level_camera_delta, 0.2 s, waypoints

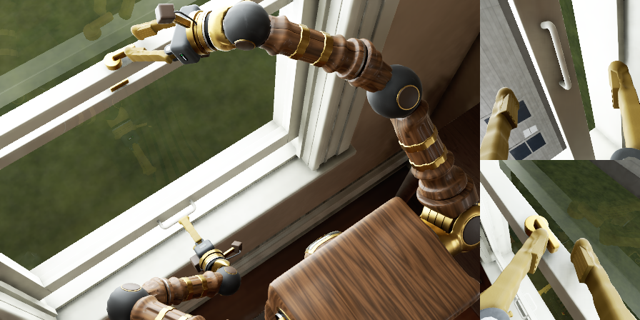R -194 810 581, -89 42 17, 18 0 98, 28. L -173 1536 458, -49 48 73, 27 88 -40, 100. Camera 2536, -2 91 41, 100 3 0

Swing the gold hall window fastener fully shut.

R496501505500500500499 L500500500500500500501
